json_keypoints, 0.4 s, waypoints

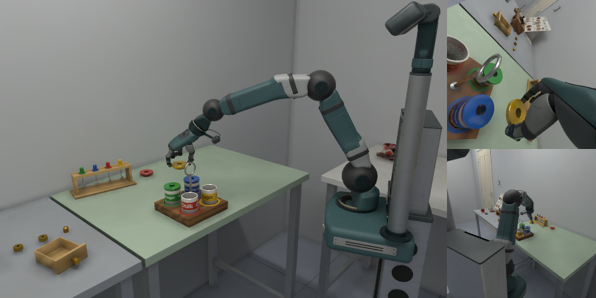R 671 142 135, 22 -27 -94, 79 61 1, 35, tips 15 13 125, 15 81 125, 7 45 63. Base. Camera 61 1293 614, 34 -89 -31, -93 -36 0
{"arm": {"points": [645.1, 174.0, 247.9, 649.2, 124.9, 135.1, 692.6, 158.7, 135.4], "thumb": [15.2, 12.7, 124.5], "index": [14.9, 80.7, 125.0], "middle": [6.7, 44.7, 62.9]}, "base": [0.0, 0.0, 0.000]}

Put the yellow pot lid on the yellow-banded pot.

{"arm": {"points": [524.6, 169.1, 264.0, 535.7, 125.4, 151.1, 566.0, 151.0, 151.1], "thumb": [15.9, 20.9, 123.3], "index": [15.4, 72.8, 124.4], "middle": [6.7, 44.8, 62.8]}}
